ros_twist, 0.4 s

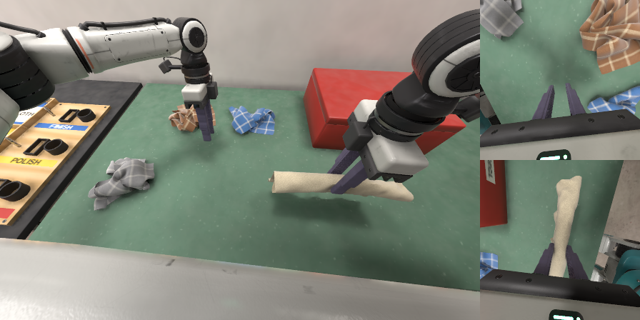R 344 -190 934, 1 1 -100, -100 2 -1, 31. L 519 148 873, -17 -5 -98, 98 -1 -17, 30. Base. Head 6 54. Camera 142 7 1268, 58 6 -81, 10 -99 0

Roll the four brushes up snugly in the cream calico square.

right_twist: {linear: {x: -0.060, y: -0.207, z: -0.002}, angular: {x: 0.00, y: 0.00, z: 0.00}}
right_gripper: {position: 0.030}
left_twist: {linear: {x: 0.000, y: 0.000, z: 0.000}, angular: {x: 0.00, y: 0.00, z: 0.00}}
left_gripper: {position: 0.030}
cmd_vel: {linear: {x: 0.000, y: 0.000}, angular: {z: 0.000}}
head: {pan: 0.00, tilt: 0.00}
